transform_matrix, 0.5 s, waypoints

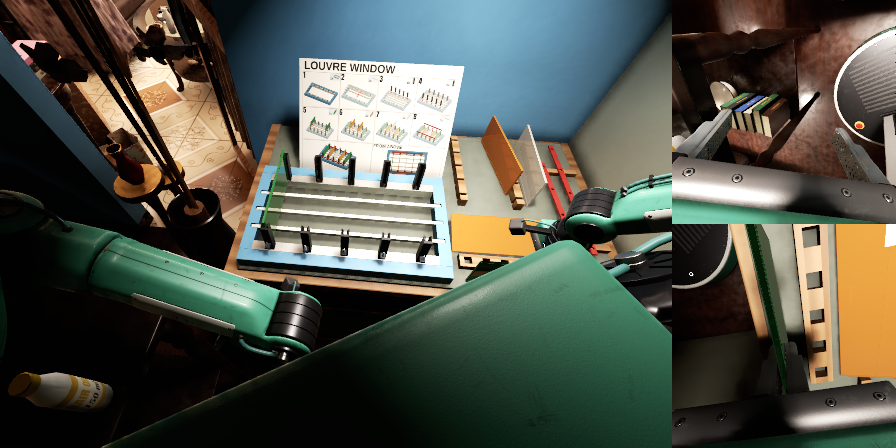R 231 -541 81, 0 0 -100, 88 -47 0, 6. L 298 65 90, 16 46 -87, -66 -61 -44, 110. Base. Head -24 56. Camera 119 -32 712, 52 -22 -83, -40 -92 0
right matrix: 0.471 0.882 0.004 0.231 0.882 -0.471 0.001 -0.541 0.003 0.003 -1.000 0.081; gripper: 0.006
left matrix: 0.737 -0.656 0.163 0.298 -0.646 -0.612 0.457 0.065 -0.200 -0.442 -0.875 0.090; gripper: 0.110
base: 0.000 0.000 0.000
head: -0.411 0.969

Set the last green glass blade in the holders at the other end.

right matrix: 0.471 0.882 -0.005 0.232 0.882 -0.471 -0.001 -0.540 -0.003 -0.004 -1.000 0.145; gripper: 0.000
head: -0.412 0.968
